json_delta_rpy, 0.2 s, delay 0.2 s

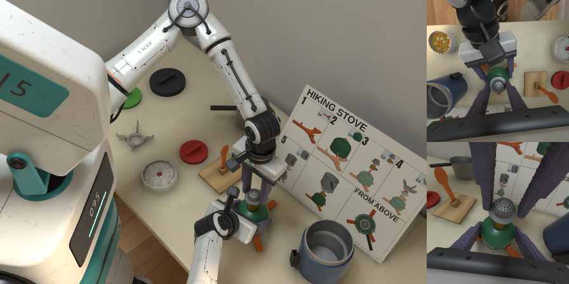R 435 260 842, 33 64 -70, 89 -46 0, 88. L 436 259 943, 0 0 -100, -84 54 0, 44. Base. Camera 443 -428 1976, -11 63 -77, 99 16 0

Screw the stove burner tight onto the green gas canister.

{"right": {"grip": 0.59}, "left": {"rotation": {"roll": 0.0, "pitch": 0.0, "yaw": 23.8}}}
